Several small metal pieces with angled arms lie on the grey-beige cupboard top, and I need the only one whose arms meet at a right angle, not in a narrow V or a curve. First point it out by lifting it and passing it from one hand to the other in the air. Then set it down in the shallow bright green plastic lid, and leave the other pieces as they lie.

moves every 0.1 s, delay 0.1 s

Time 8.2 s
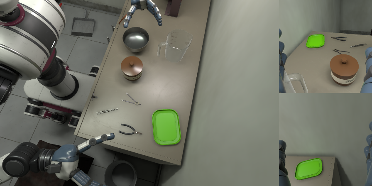C570 R478643248600507494493514401126t500425645i523574647m500574647r477574647e347662228 L506665392505510401401516496126t500576645i523426647m500426647r477426647e445644502

hold
Li500498499r500498499
Li500490495r500490495
R500500500 Li500486493r500486493
Li500480489r500480489
Li500485491r500485491
Li500487491r500487491
Li500491493r500491493
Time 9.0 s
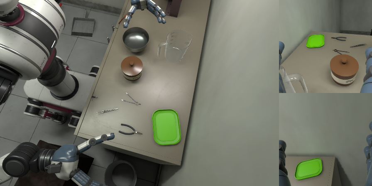C570 R478643248600507494493514401126t500425645i523574647m500574647r477574647e347662228 L506665392505510401401516497126t500576645i523403634m500426647r477403634e445644502

hold
hold
Ri500503499r500503499
Ri500511495r500511495
Ri500517491r500517491
Ri500521487r500521487
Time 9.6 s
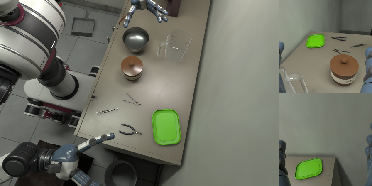C570 R478643248600507494493514401126t500425645i523580644m500574647r477580644e347662228 L506665392505510401401516497126t500576645i523398630m500426647r477398630e445644502

Ri500517489r500517489
Ri500511492r500511492
Ri500507494r500507494
hold
hold
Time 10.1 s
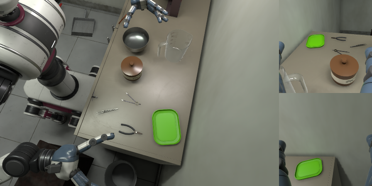C570 R478643248600507494493514401126t500424645i523601631m500574647r477601631e347662228 L506665392505510401401516497126t500576645i523398630m500426647r477398630e445644502

hold
Le498507500
hold
Re500501501 Le499511501
hold
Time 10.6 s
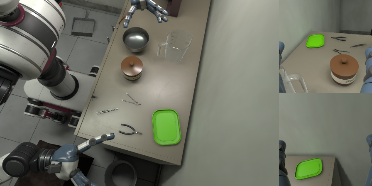C570 R478643248600507494493514401126t500424645i523602629m500574647r477602629e347662228 L506665392505510401401516497126t500576645i523398630m500426647r477398630e445647502

Le498509500
hold
Le498507500
hold
Le498507500
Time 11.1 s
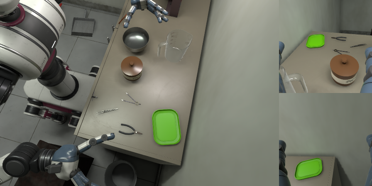C570 R478643248600507494493514401126t500424645i523602629m500574647r477602629e347662228 L506665392505510401401516497126t500576645i523398630m500426647r477398630e444650503

Rt500504500m500496500 L500500499t500496500m500504500
Rt500512500m500488500 L497502492501500500500t500488500m500512500
L494502483503500500500m500512500
Rt500510499m500490499 L489505475508500500500t500490499m500511499
Rt500508499m500490499 L485507471513500500500t500492500m500511500
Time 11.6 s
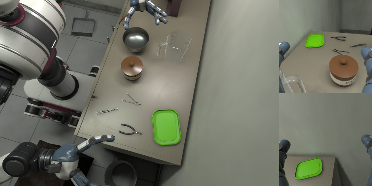C570 R478643248600507494493514401109t500435645i523602629m500562647r477602629e347662228 L504666387505514401401516497109t500565645i523398630m500438647r477398630e447651501

Rt500507500m500489500 L482508469516500500500t500493500m500512500
Rt500506500m500488500 L480508469518500501500t500494500m500512500e520484486
Rt500506500m500487497 L478509470519501501500t500494499m500512497e522478484
Rt500507499m500488493 L476510471519500500500t500493499m500512492
Rt500508500m500487487 L476511472520500500500t500492499m500513486
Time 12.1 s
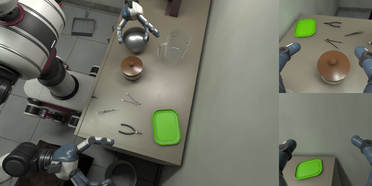C570 R478643248600507494493514401082t500444645i523602629m500544645r477602629e347662228 L494671371504543410401516503082t500556645i523398630m500456645r477398630e457640494

Rt500509500m500488487 L475511473520500500500t500491500m500512487
Rt500509497m500489491 L474512474520500500500t500490497m500511492
Rt500510493m500490496 L474513475519500501500t500490493m500510497e519448454
Rt500510490m500491499 L474514476519500501500t500490490m500510499e516450448
Rt500511487m500488500 L473515477519500500500t500487486m500511499e513454442
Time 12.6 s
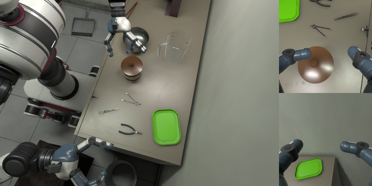C570 R478643248600507494493514401051t500458641i523602629m500526631r477602629e347662228 L480678358504571430401514509050t500542641i523398630m500474631r477398630e467614472

Rt500511490m500495500 L473515477520500500500t500489490m500506500e510458436
Rt500509494m500495500 L473516477519500500500t500491494m500505500e507465433
Rt500507497 L473517477519500500500t500494498
Rt500506500m500497500 L472519479519500501500t500495500
Rt500507500 L473520479519500501500t500492501
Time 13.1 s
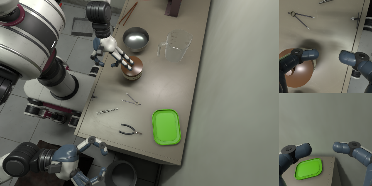C570 R478643248600507494493514401028t500472629i523602629m500517631r477602629e347662228 L465687347504591460401510513027t500527629i523398630m500483631r477398630e470595436

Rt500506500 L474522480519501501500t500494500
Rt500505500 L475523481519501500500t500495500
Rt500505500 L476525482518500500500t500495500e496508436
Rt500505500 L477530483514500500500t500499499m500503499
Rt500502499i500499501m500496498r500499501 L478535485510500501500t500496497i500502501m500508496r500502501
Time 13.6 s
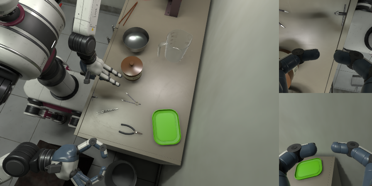C570 R477643248600507494493514401019t500479629i523602629m500516631r477602629e347662228 L452700337504600493401505516019t500520629i523398630m500484631r477398630e467597401

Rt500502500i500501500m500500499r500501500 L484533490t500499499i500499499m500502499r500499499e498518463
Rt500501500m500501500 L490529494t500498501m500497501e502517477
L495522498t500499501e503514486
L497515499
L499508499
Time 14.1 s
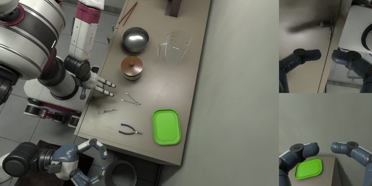C570 R478643248600507494493514401016t500482629i523603628m500516630r477603628e347662228 L445715334503600499401503516016t500518629i523399631m500485630r477399631e467604388

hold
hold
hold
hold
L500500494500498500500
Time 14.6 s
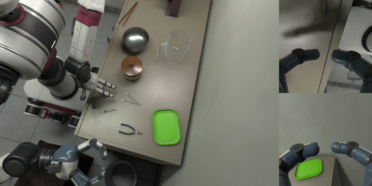C570 R478643248600507494493514401017t500482629i523603629m500516630r477603629e347662228 L445716333503600499401503516016t500518629i523399630m500484630r477399630e467604388

L501500487501494500500
L502500480501490500500
L502500477500487500500
L502500478499488499500e496508486
L502500482500490499500e501511490
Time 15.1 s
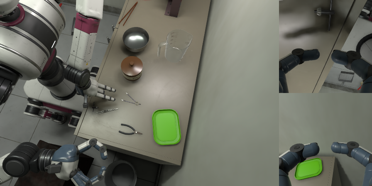C570 R478643248600507494493514401017t500482629i523603629m500516630r477603629e347662228 L446716323504600500400504497016t500518629i523399630m500484630r477399630e464607381

L502500486500492500500e503511493
L501500489500495500500e503509495
L500500494e502505498
L500500498499499500500
hold
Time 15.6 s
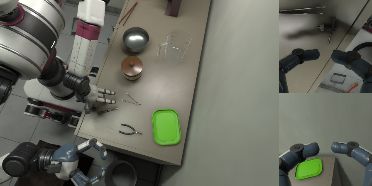C570 R478643248600507494493514401017t500482629i523603629m500516630r477603629e347662228 L446716319504600501401504491016t500518629i523399630m500484630r477399630e466611379

hold
hold
L500502500
L499504500e503506499
L499505499e505509499
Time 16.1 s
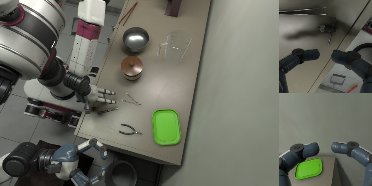C570 R478643248600507494493514401017t500482629i523603629m500516630r477603629e347662228 L446717319504600500401504490016t500518629i523399630m500484630r477399630e466612379

L499505499e506511499
L499506499e506511499
L499506499e506510500
L499506500e505509500
L500505500e504509499
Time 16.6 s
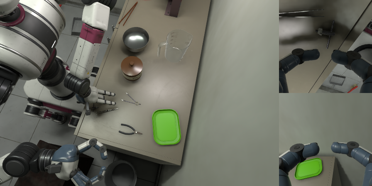C570 R478643248600507494493514401017t500482629i523603629m500516630r477603629e347662228 L446720319504600500401504490016t500518629i523399630m500484630r477399630e469617379

L499506500e504509499
L500506499e502507498
L499506499e501505498
L499506500e502507498
L500506500e504510499
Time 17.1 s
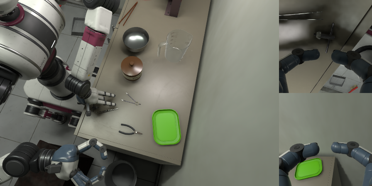C570 R477643248600507494493514401017t500482629i523603629m500516630r477603629e347662228 L445723318504600500401504490016t500518629i523399630m500484630r477399630e471621378

L500506500500499500500e505511500
L500506500e505510501
L500506500e503509499
L500506500
L500506500
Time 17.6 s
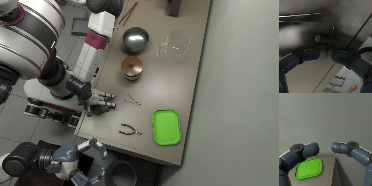C570 R478643248600507494493514401017t500482629i523603629m500516630r477603629e347662228 L445726318504600500401504489016t500518629i523399630m500484630r477399630e473625378

L500505500
L500500500
hold
Lt500501501
hold
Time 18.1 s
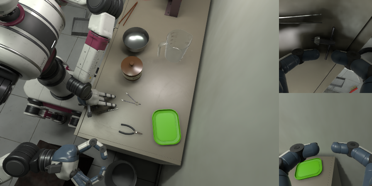C570 R478643248600507494493514401017t500482629i523603629m500516630r477603629e347662228 L445727318504600500401504489016t500518629i523399630m500484630r477399630e473625378

hold
Lt500500501
Lt500498501m500502500
Lt500495500m500505500
hold
Lt500496500m500505500
Lt500497500m500505500
Lt500497500m500505500
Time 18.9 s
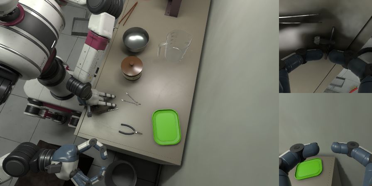C570 R478643248600507494493514401017t500482629i523603629m500516630r477603629e347662228 L445727318504600500401504489005t500513629i523399630m500490631r477399630e473625378

Lt500497500m500505500
Lt500496500m500505500
Lt500496500m500503500
L500497500t500501500m500501500
L500494500t500499498i500500499m500504497r500500499
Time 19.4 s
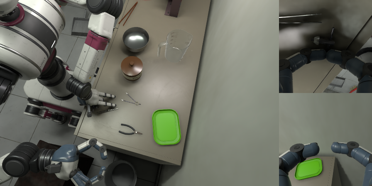C570 R478643248600507494493514401017t500482629i523603629m500516630r477603629e347662228 L445726318504600500401504489000t500510629i523399630m500494631r477399630e472625378

L500491500t500498498i500503502m500506496r500503502
L500489500t500496498i500505504m500507496r500505504
L500491500i500505504m500508496r500505504
Li500504503r500504503
Lt500495497i500503502m500507496r500503502
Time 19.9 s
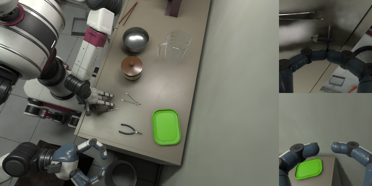C570 R478643248600507494493514401017t500482629i523603629m500516630r477603629e347662228 L445722318504600500401504489000t500511629i523408638m500496631r477408638e472622379

Li500502501r500502501
hold
R501501502 L501497500
R503505507501499501500 L502489500
R505508513502496501500 L505482500498500501500i500497498r500497498e504492512
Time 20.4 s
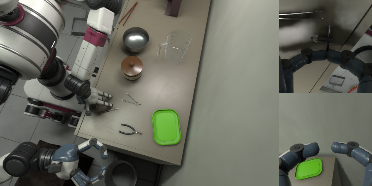C570 R478644249600507495494514401017t500482629i523603629m500516630r477603629e348662228 L446720318504600500401504489000t500510629i523415642m500496631r477415642e472621380

R507510516503493502500 L510477501493498502500e511491525
R508511517504490504500 L514476502489496504500
R509512519505488505500 L517477502486496505500
R509511519505486505500 L518479501484496505500
R509511519505486505500 L520481501483495506500
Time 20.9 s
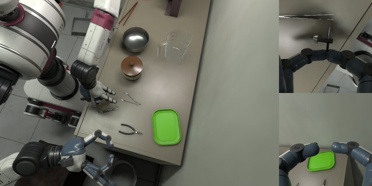C570 R482650259598514514511522403017t500482629i523603629m500516630r477603629e351657226 L453708318497598480401494484000t500510629i523415643m500496630r477415643e479617397

R509512519505487505500 L521483501484495506500e516507544
R510512520506486504500 L522484501484495506500
R510512519506486504500 L521485501484496506500
R509511519506487505500 L522485501483496506500
R509511519505487505500 L522485501483495506500
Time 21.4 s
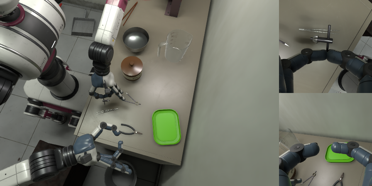C570 R487656270590519539532533411017t500482629i523603629m500516630r477603629e359650225 L464700318490587451405477480000t500510629i523415643m500496630r477415643e486622419

R510512519505486505500 L523486500484495505500
R510511519506486505500 L523487500484495505500e506523535
R509510520506487505500 L523488500483495506500e505527533
R510510521505487504500e527502499 L524488500483495506500e503527530
R510510520506486504500e529506500 L524488500484495505500
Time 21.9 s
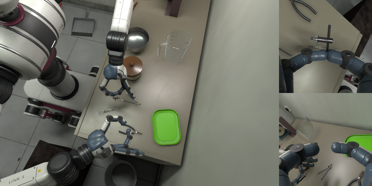C570 R493662281576521561548545425017t500482629i523603629m500516630r477603629e372646224 L476692317487567427410462481000t500510629i523415642m500496630r477415642e489633437

R510511520506486505500e531509501 L524489499484495506500
R511509520506487504500e530512502 L524489499483496506500
R511510521506487504500e530516503 L524489499483496506500
R510510520506487505500e532517505 L524490498483495505500
R511510521505487505500e533517507 L524491497484495505500
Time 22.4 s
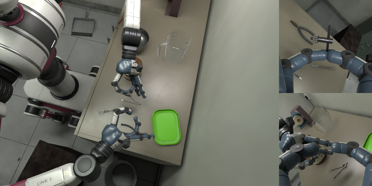C570 R498667292557519580560557444017t500482629i523603629m500516630r477603629e388653225 L489686316488542410416447487000t500510629i523415642m500496630r477415642e489652447

R513509523504489504500e534516509 L523491497484495505500
R512509525503492502500e529516509 L521492497486496505500
R511508524502496501500e522515508 L519494496488497504500
R509506520e517512507 L516494494491497503500
R507504514e510508505 L512496493494498502500
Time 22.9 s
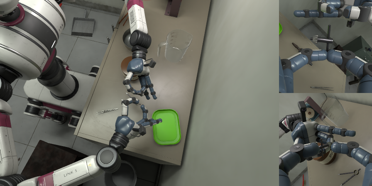C570 R504672304545517588564562455017t500482629i523603629m500516630r477603629e402661229 L500681314492520402421439494000t500510629i523415642m500496630r477415642e487671448

R505502509e506505503 L508497493
hold
R501500501 L501500498
hold
Lt500494496m500506497
